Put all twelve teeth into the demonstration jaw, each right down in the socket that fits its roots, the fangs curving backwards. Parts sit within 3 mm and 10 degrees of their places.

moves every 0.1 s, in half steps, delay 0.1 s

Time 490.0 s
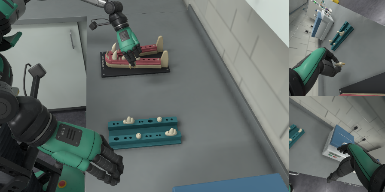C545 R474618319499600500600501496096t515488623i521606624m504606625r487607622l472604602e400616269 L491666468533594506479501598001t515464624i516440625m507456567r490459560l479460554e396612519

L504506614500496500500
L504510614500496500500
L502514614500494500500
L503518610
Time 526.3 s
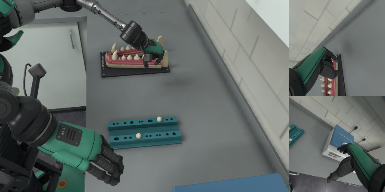C545 R474618319499600500600501496096t515488623i521606624m504606625r487607622l472604602e400616269 L511667462490597522409500459015t515474625i515432626m506457574r490460566l479461560e430614500

L504498464502538500500
L502502464502538500500
L504500464502538500500
L504498464502538500500
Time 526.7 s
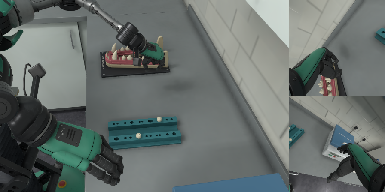C545 R474618319499600500600501496096t515488623i521606624m504606625r487607622l472604602e400616269 L512667455496597526401500485015t515474625i515432626m506457574r490460566l479461560e430613500

L504498464502540500500
L504498464500538500500
L502500464500538498500
L502500464502538498500
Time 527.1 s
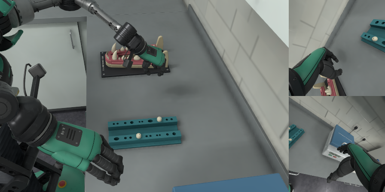C545 R474618319499600500600501496096t515488623i521606624m504606625r487607622l472604602e400616269 L513667447503596527401499512015t515474625i515432626m506457574r490460566l479461560e429613500

L504502464502538498500e502496498
L504502464502538500500
L502502464502538500500
L502500466500538498500
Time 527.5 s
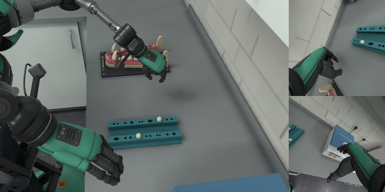C545 R474618319499600500600501496096t515488623i521606624m504606625r487607622l472604602e400616269 L514668440511596527408500539015t515474625i515432626m506457574r490460566l479461560e430613500

L504502466500538498500
L504502466500538498500
L504504464502538498500
L504504466502538498500
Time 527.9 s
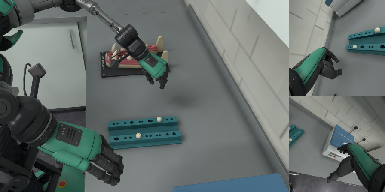C545 R474618319499600500600501496096t515488623i521606624m504606625r487607622l472604602e400616269 L515668433519595523422500562015t515474625i515432626m506457574r490460566l479461560e430613499

L502506466502540498500
L502506466500540498500e511500489
L504508466500538498500e513498487
L504508466500538498500
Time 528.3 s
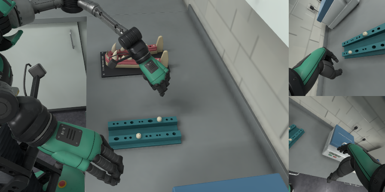C545 R474618319499600500600501496096t515488623i521606624m504606625r487607622l472604602e400616269 L516669425526595518442500581015t515474625i515432626m506457574r490460566l479461560e432614498

L504512466500538498500
L504510466500538498500
L504516466502538498500
L504520466500538498500
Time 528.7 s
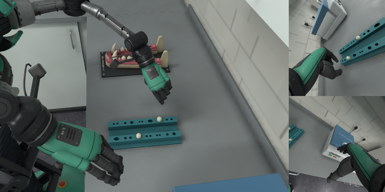C545 R474618319499600500600501496096t515488623i521606624m504606625r487607622l472604602e400616269 L517672418531594511466501594015t515474625i515432626m506457574r490460566l479461560e435615494

L504532464500534498500
L504542464500528498500
L503544472
L503536486500506500500
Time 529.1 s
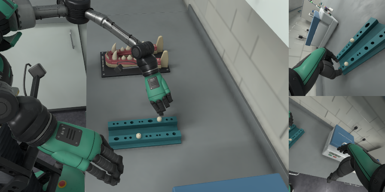C545 R474618319499600500600501496096t515488623i521606624m504606625r487607622l472604602e400616269 L518679411534594504487501599014t515474625i515432626m506457574r490460566l479461560e439620488

L500520496
hold
hold
hold
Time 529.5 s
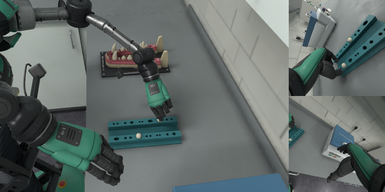C545 R474618319499600500600501496096t515488623i521606624m504606625r487607622l472604602e400616269 L518682409534594503488501599014t515474625i515432626m506457574r490460566l479461560e440623486

hold
L500500500
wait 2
L500508502
L498516502502500498500
L498524500
L500524500e502504496
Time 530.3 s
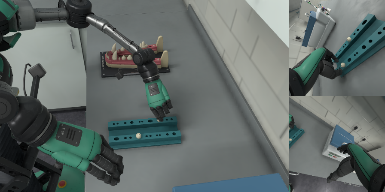C545 R474618319499600500600501496096t515488623i521606624m504606625r487607622l472604602e400616269 L518684410534594504488500599015t515474625i515432626m506457574r490460566l479461560e440624486

L500520500e502502496
L500512500
L500508500
hold
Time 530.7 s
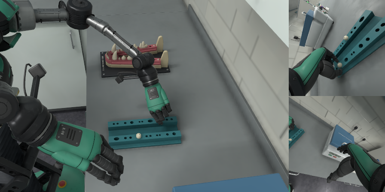C545 R474618319499600500600501496096t515488623i521606624m504606625r487607622l472604602e400616269 L518688410535594504488500599014t515474625i515432626m506457574r490460566l479461560e440624485

hold
hold
Lt500494500i500506500
hold
Lt500494500i500507500
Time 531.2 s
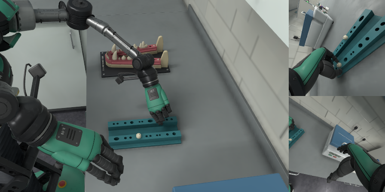C545 R474618319499600500600501496096t515488623i521606624m504606625r487607622l472604602e400616269 L518689410535594504488500599010t515471625i515435626m506457574r490460566l479461560e440625485

Lt500495500i500502500
Lt500495499i500501499
Lt500498499i500504499
Lt501495498i502509498m500500498r500500499l500500499
